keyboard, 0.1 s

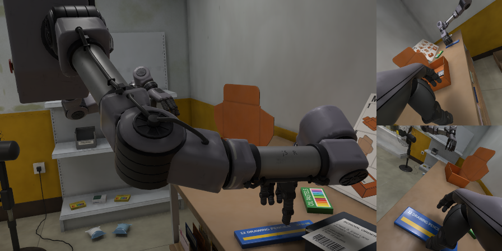R 176 322 622, -12 99 -1, -18 -1 98, 72, tips 15 3 125, 24 90 126, 5 90 125, -15 90 122, -36 86 110. L -116 235 1261, 13 98 -12, -70 18 69, 73, tips 15 -3 125, 24 -90 126, 5 -91 126, -15 -91 122, -37 -89 109. Base. Camera 387, -1 21 98, 100 5 0

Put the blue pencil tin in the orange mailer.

R> d1 f1 L> x1
